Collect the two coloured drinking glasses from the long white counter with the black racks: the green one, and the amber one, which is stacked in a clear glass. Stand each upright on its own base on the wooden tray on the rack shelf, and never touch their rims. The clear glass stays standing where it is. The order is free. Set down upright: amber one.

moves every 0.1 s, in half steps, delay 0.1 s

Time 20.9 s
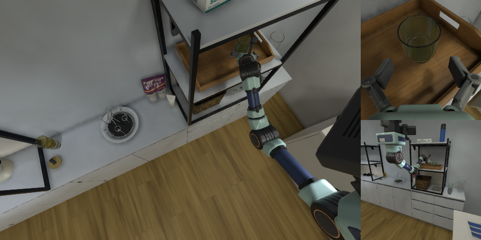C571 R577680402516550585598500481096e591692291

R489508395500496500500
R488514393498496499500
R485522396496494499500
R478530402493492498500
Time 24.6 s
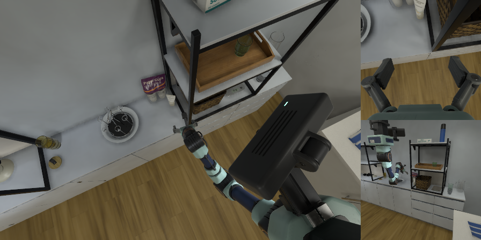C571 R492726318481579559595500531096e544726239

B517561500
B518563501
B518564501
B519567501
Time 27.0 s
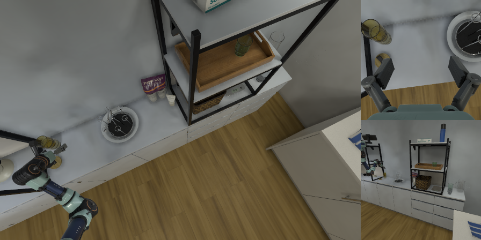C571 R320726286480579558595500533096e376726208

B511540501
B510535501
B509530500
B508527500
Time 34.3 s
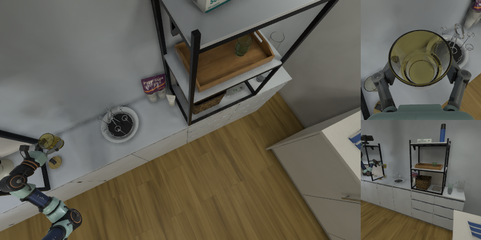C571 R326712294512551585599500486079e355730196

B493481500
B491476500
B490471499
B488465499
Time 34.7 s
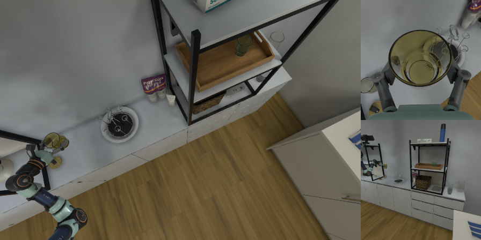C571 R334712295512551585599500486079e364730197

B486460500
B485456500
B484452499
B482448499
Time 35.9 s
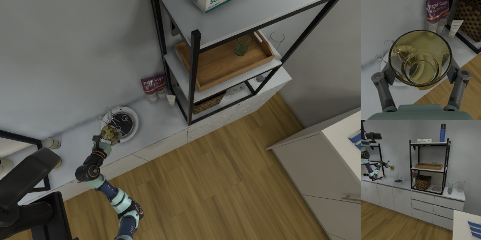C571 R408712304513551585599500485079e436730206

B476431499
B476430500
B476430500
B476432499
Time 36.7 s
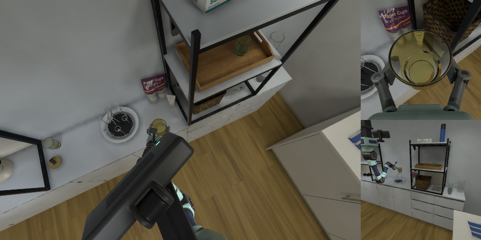C571 R475712313513551585599500485079e506730215

B480443500
B481447500
B483451499
B485456499
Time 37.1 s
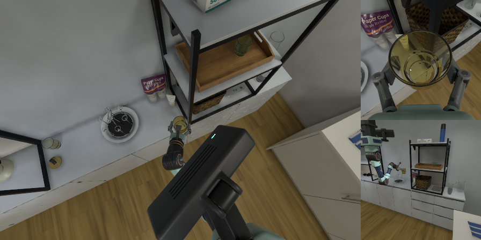C571 R498712315513551585599500485079e525730217

B486460500
B488465500
B489469500
B491475499
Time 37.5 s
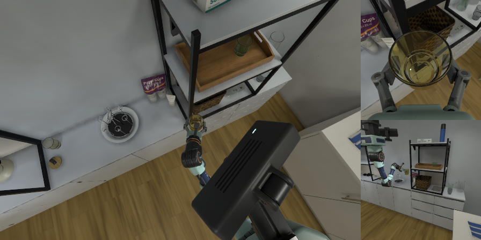C571 R517712318513551585599500485079e544730220

B493480500
B495486500
B497491500
hold
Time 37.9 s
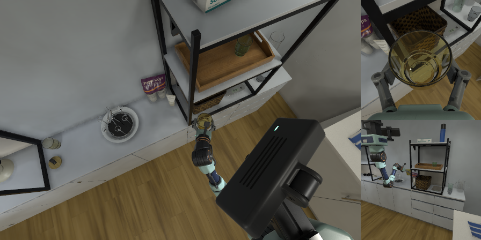C571 R526712319513551585599500485079e554730221

hold
hold
hold
hold
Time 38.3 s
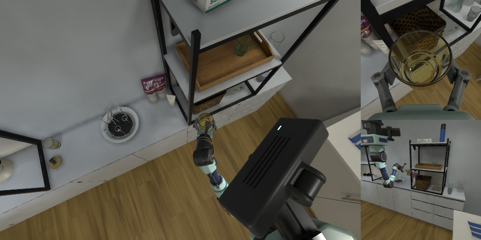C571 R527712319513551585599500485079e555730221

R515478516500504500500
R534454536500506500500
R547434552500508500500
R552428555500510500500
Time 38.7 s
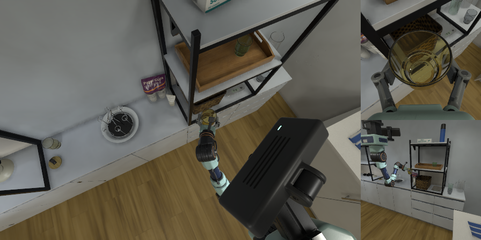C571 R532705324516551585598500482079e553728225

R553422557500512500500
R554422559500512500500
R552426561502510499500
R550428566502508499500
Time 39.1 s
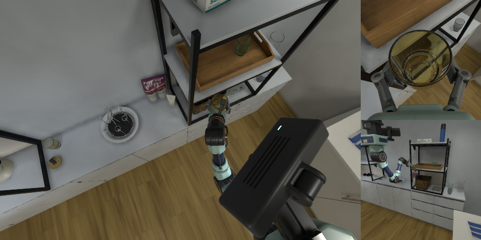C571 R544689337522551583597500474079e550720243

R544432576502506499500
R535440586
R522452594
R514464598500496500500
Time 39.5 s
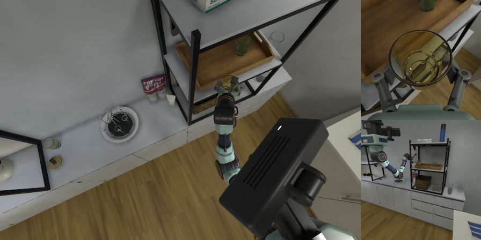C571 R553675354526551582595500470079e550708260

R501478604500490500500
R489488608502488499500
R481496608502486501500
R479502607502484501500
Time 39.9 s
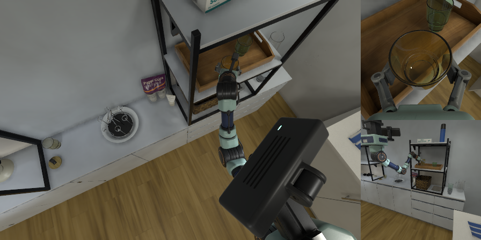C571 R552671377521552583597499476079e552695273

R478512605502484499500
R478526599502486499500
R480544571502490501500
R486558542502492501500
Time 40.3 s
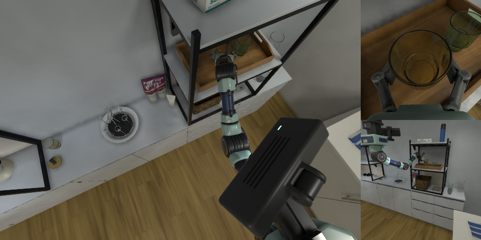C571 R549675400513551585599499485079e553680282

R491552517
R495536506
R496528501
R496522501
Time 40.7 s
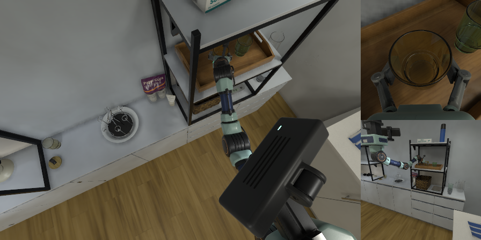C571 R547684403511551586599500488079e554679282

hold
hold
hold
R498510501498500501516
hold
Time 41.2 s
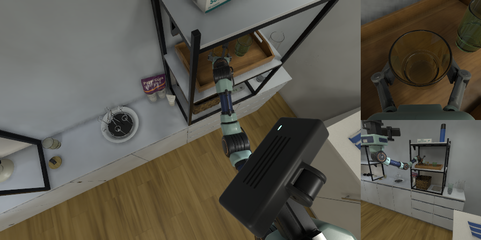C571 R547685404511550586599500488079e554680282

hold
hold
hold
hold
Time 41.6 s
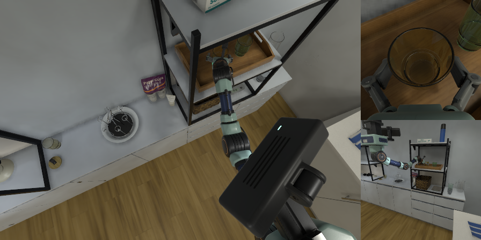C571 R547687404510551586599500488096e554679282

R498492486
R495478462
R495466437500502500500
R503464420500504500500
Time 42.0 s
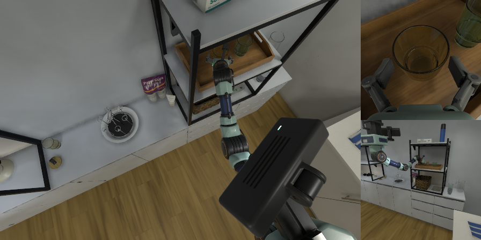C571 R546683398510551585599500488096e554683280

R516468409500508500500
R532480408499514498500
R545490409498518499500
R552496411498520501500
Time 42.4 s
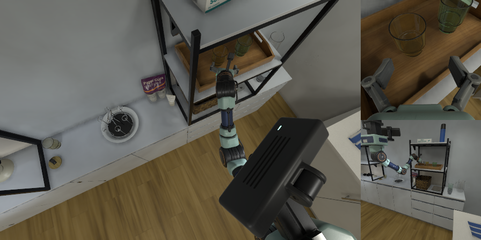C571 R551677379517550585598500481096e554695273

R556496410500522500500
R558498411499522498500
R552500419498520499500
R547500427498518499500
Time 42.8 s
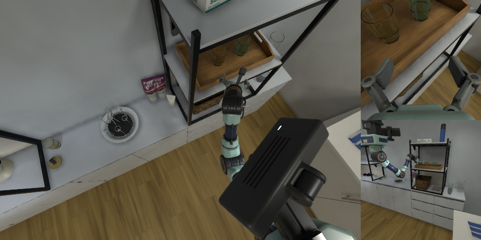C571 R563677360528550582594500467096e556705265

R531498451498514501500
R516498476
hold
hold
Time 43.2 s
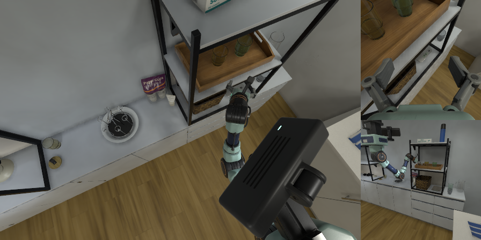C571 R568676351534551579592501460096e557709261

hold
hold
hold
hold
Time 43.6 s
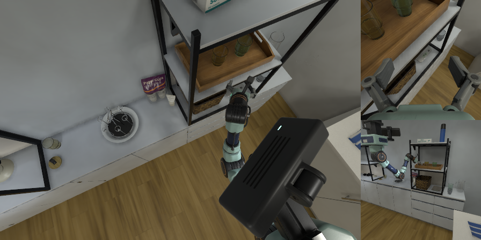C571 R568676351534551579592500460096e557709261

hold
hold
hold
hold
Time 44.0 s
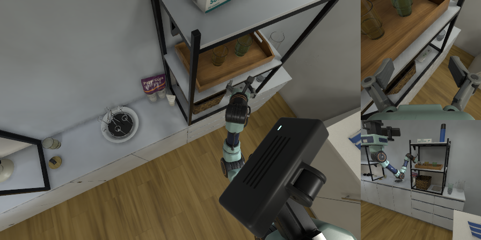C571 R568676351534551579592500460096e557709261

done
